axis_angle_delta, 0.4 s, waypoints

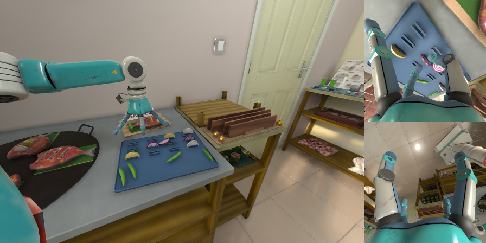R 301 -379 424, 0 0 -100, 0 100 0, 126, tips 0 -73 123, 72 0 123, 0 72 123, -72 0 123. L 383 451 77, -1 0 -100, 49 87 0, 19, tips 0 16 123, 92 0 112, 0 -16 123, -92 0 112. Base. Head 40 27. Camera 146 59 333, 68 57 -45, 64 -77 0

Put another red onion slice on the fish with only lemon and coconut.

right position: 0.0 0.0 0.0; index: 0.0 0.0 0.0
left position: 5.9 -5.4 -1.4; rotation: 0.01 -0.10 1.00 1.9; gripper: 1.8; thumb: 0.0 -0.1 0.0; index: 0.3 0.0 -0.3; middle: 0.0 0.0 0.0; ring: -0.2 0.0 -0.2
base: 0.0 0.0 0.0
head: -0.5 0.0
